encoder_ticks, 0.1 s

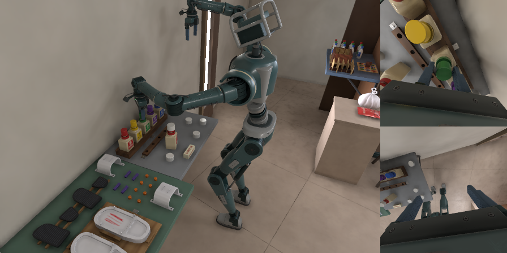R joints 141 27 -128 65 -47 101 -153, 505 -237 463, 0 0 -100, 0 -100 0, 110. L joints 78 43 -77 70 -100 92 -106, 565 315 144, 1 1 -100, 74 -67 0, 44. Torso joints 414. Base. Camera -225 1368 985, 34 -74 -58, -91 -42 1
3651,2357,590,2791,1517,3195,307,110,2938,2539,1175,2848,906,3092,839,44,414,0,0,2048

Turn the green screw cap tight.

3651,2357,590,2791,1517,3195,307,110,2930,2538,1189,2849,897,3100,1140,44,414,0,0,2048
